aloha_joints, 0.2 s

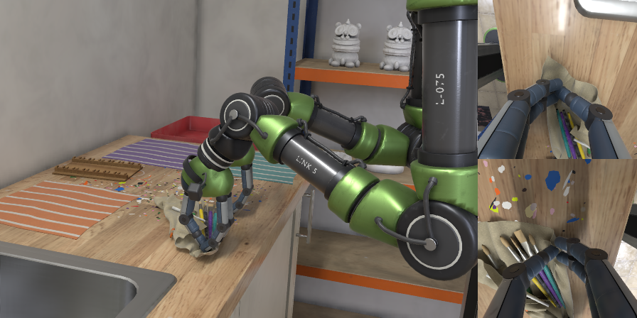R joints -27 -11 123 -14 -76 -159, 411 -79 932, -2 1 -100, -100 -9 2, 0, tips 0 -7 147, 12 5 148, -12 5 147. L joints -23 -16 128 -15 -76 -158, 391 117 935, -2 0 -100, 100 1 -2, 0, tips 0 6 146, 12 -1 146, -12 -4 147. Torso joints 697. Base. Camera 86 950 1330, 28 -92 -27, -95 -30 5
[-0.403, -0.281, 2.231, -0.260, -1.321, -2.749, 0.00, 0.000, 0.006, 0.146, 0.012, -0.001, 0.146, -0.012, -0.004, 0.147, -0.468, -0.194, 2.151, -0.236, -1.319, -2.776, 0.00, 0.000, -0.007, 0.147, 0.012, 0.005, 0.148, -0.012, 0.005, 0.147, 0.697, 0.000, 0.000, 0.000]

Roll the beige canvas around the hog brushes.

[-0.403, -0.281, 2.231, -0.260, -1.321, -2.749, 0.00, 0.000, -0.014, 0.135, 0.012, 0.013, 0.138, -0.012, 0.012, 0.139, -0.468, -0.193, 2.154, -0.236, -1.323, -2.777, 0.00, 0.000, 0.007, 0.140, 0.012, -0.008, 0.142, -0.012, -0.006, 0.142, 0.697, 0.000, 0.000, 0.000]
